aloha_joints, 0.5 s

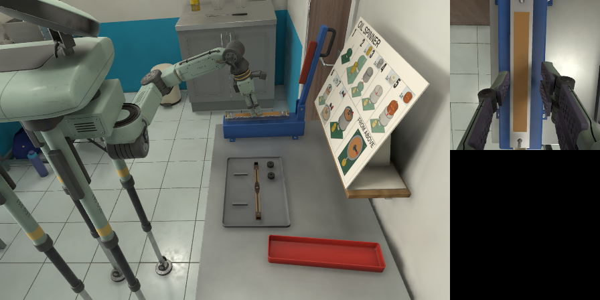R joints -88 90 67 108 -92 -95 164, 667 266 126, 30 -1 -95, -7 -100 -1, 41. Torso joints 609. Base. Camera 554 -779 778, -2 77 -63, 100 -4 -8
[-1.538, 1.577, 1.170, 1.887, -1.609, -1.657, 2.857, 0.34, 0.609, 0.000, 0.000, 0.000]

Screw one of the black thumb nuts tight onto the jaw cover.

[-1.361, 1.687, 1.225, 1.997, -1.606, -1.694, 2.341, 0.31, 0.610, 0.000, 0.000, 0.000]
